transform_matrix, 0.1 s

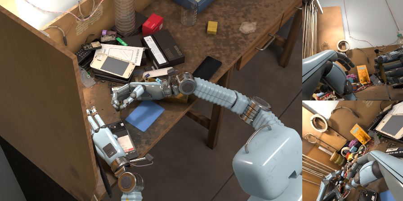R 783 -3 858, -17 99 -1, 95 16 -26, 5, tips 18 76 127, 24 94 124, 7 100 128, -11 108 123, -28 111 106. L 790 80 822, 59 -55 -59, -73 -6 -68, 108, tips 15 -30 126, 25 -155 128, 6 -155 127, -9 -63 72, -21 -61 62. Camera 79 683 2145, 39 -47 -79, -77 -64 0
right matrix: 0.255 0.952 -0.167 0.783 0.054 0.159 0.986 -0.003 0.966 -0.260 -0.011 0.858; gripper: 0.005; thumb: 0.018 0.076 0.127; index: 0.024 0.094 0.124; middle: 0.007 0.100 0.128; ring: -0.011 0.108 0.123; little: -0.028 0.111 0.106
left matrix: -0.336 -0.734 0.591 0.790 -0.836 -0.057 -0.546 0.080 0.434 -0.677 -0.594 0.822; gripper: 0.108; thumb: 0.015 -0.030 0.126; index: 0.025 -0.155 0.128; middle: 0.006 -0.155 0.127; ring: -0.009 -0.063 0.072; little: -0.021 -0.061 0.062

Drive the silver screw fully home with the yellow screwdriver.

right matrix: 0.265 0.963 0.042 0.781 -0.002 -0.043 0.999 -0.001 0.964 -0.265 -0.009 0.854; gripper: 0.000; thumb: 0.019 0.083 0.125; index: 0.023 0.086 0.121; middle: 0.008 0.100 0.127
left matrix: -0.335 -0.733 0.592 0.791 -0.837 -0.057 -0.545 0.080 0.433 -0.678 -0.594 0.821; thumb: 0.014 -0.029 0.126; ring: -0.010 -0.063 0.071; little: -0.020 -0.061 0.062
